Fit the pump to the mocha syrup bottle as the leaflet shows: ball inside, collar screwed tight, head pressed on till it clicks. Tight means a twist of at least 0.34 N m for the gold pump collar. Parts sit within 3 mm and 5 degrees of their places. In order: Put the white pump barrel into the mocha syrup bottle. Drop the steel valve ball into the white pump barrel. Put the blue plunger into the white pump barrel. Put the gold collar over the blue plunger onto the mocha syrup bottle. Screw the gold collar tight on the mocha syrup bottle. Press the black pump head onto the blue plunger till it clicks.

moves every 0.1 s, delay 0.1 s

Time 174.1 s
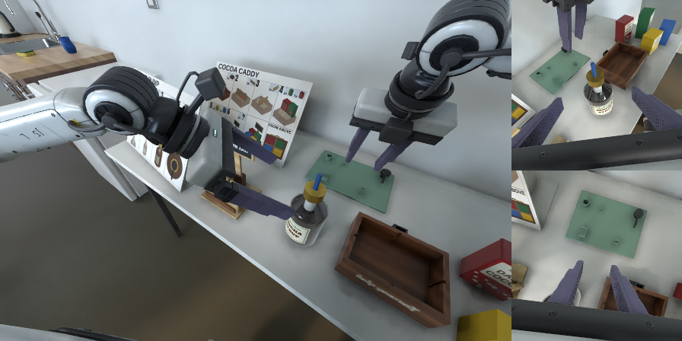C544 R566573334513593533591503458051e614504262 L514567312575566510513500401128e391539295

R540527527509496495500
R540527526508497496500
R541527525508496497500
R541527525508496497500
R541526525508497497500
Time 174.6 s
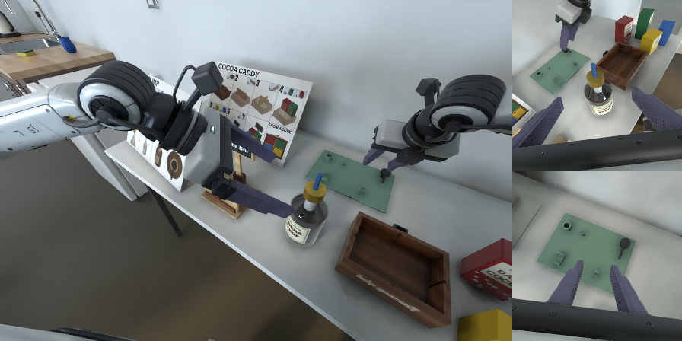C544 R588588348516585550594502467051e623515257 L513566312575566510513500401128e391539295

R540526525507497497500e506516497
R537525523507497497500e504514499
R533521521506497497500
R525516516505498498500
R515509510
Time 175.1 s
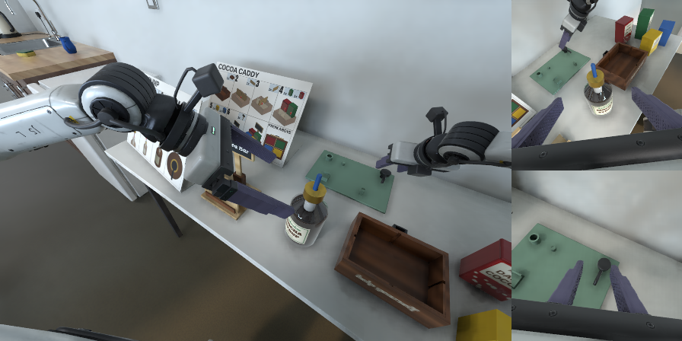C544 R609602361517578561596500473051e626524255 L513566312575566510513500401128e390539295

R507504505502500500500 L500500500
hold
hold
hold
R500502501
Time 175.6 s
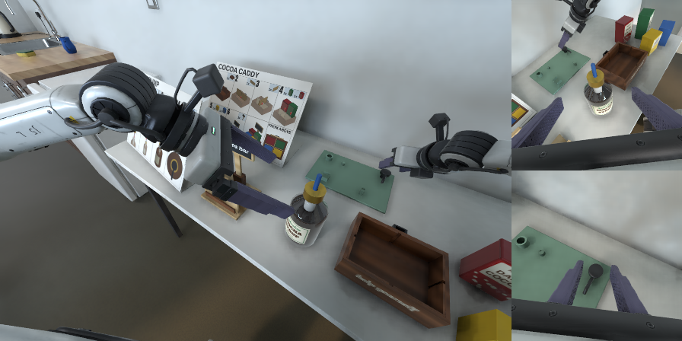C544 R613605364517575563597500474051e626527255 L513566312575566510513500401128e391539295

R501506502500498500500
R501512504500497500500
R502516505500496500500
R501518506500496500500
R501516505500496500500
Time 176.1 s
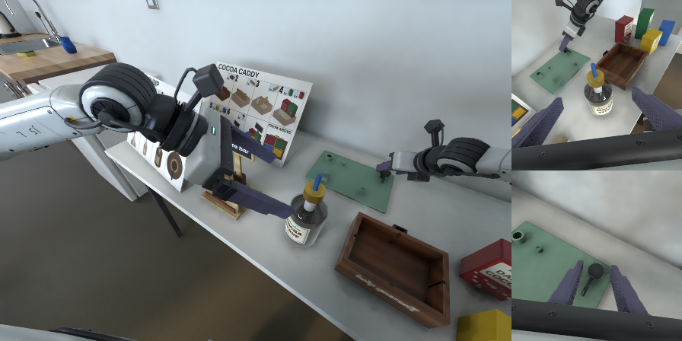C544 R614611366514576564598500478051e625529257 L513566312575566510513500401128e391539295

R501512504
R501508502
R500505501
R500502501
hold
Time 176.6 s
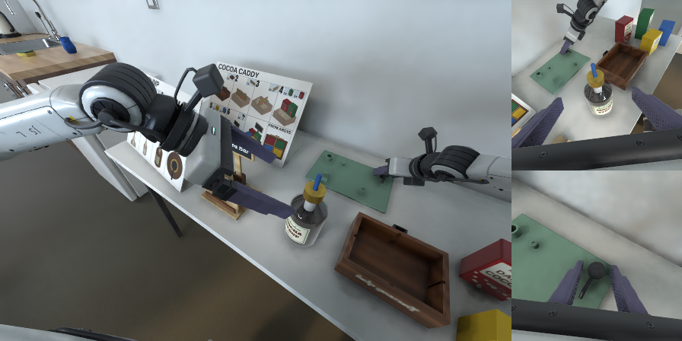C544 R614616367512576564598500481051e624532259 L513566312575566510513500401128e391539295

hold
R500500500500500500460
R500500500500500500460
R500500500500500500460
R500500500500500500464
hold
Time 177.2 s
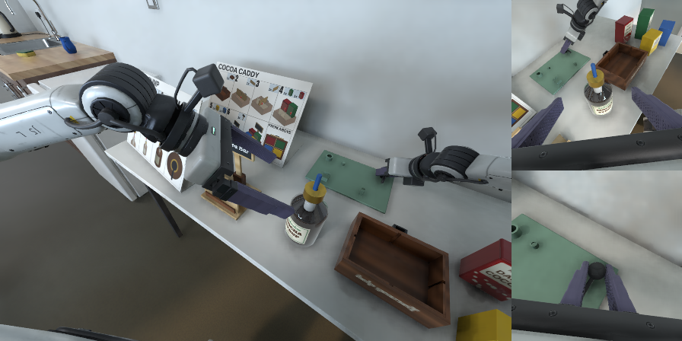C544 R614616367512576564598500481030e624532259 L513566312575566510513500401128e391539295

R500499500
R500498500
R500496500
R500494500e500494499
R500493500
R500493500
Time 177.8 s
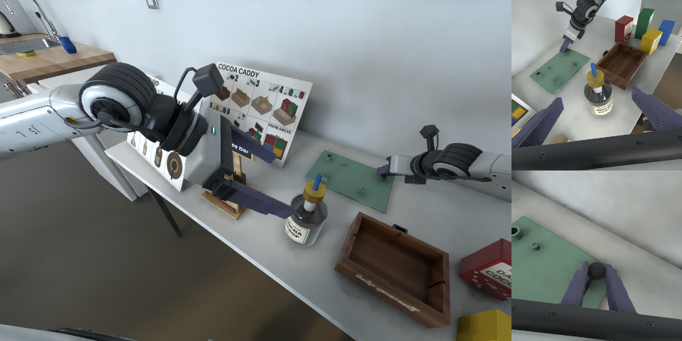C544 R614614367512575565598500481030e624531258 L513566312575566510513500401128e391539295

R500491500
R500491500
R500493500
R500495500
hold
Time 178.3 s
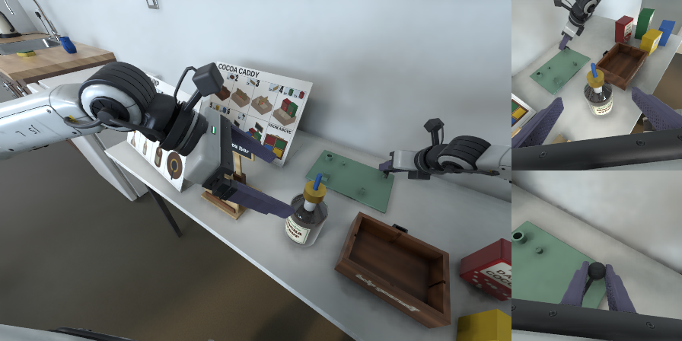C544 R614610367512576564598500481030e625529258 L513566312575566510513500401128e391539295

hold
hold
R496497497
R489492492
R480485486
R472479481500501500500
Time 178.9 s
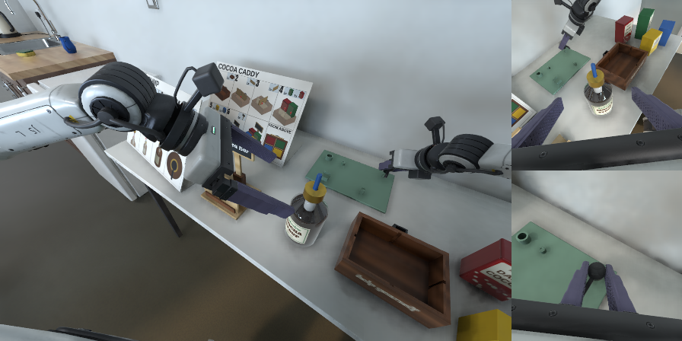C544 R612608366512575565598500481030e625528256 L513566312575566510513500401128e391539295

R466475477e503486491
R463473475
R463472474499501500500
R462472474
R461473474499501500500
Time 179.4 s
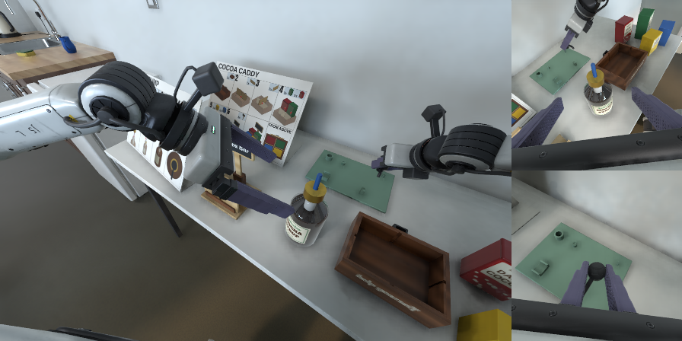C544 R594594353513575565598500480030e627521251 L513566312575566510513500401128e391539295

R461473474500501500500e493481504
R462473474500502500500
R462472474499503500500
R462472475499506500500
R462472476499509500500
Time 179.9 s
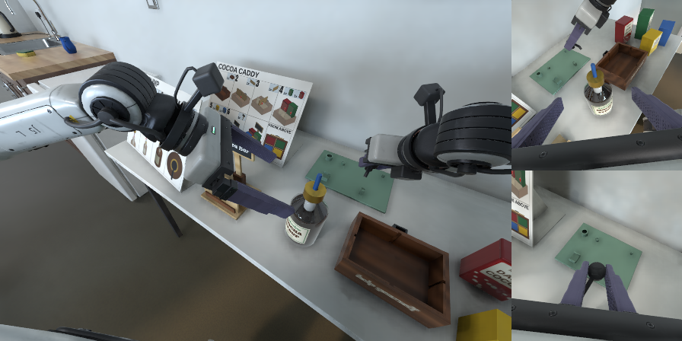C544 R573578339515575565597500477030e623512254 L513566312575566510513500401128e391539295

R462472476499511500500e466469523
R463472475499512500500
R462473476499512500500
R461475477499512500500
R461480478500512500500
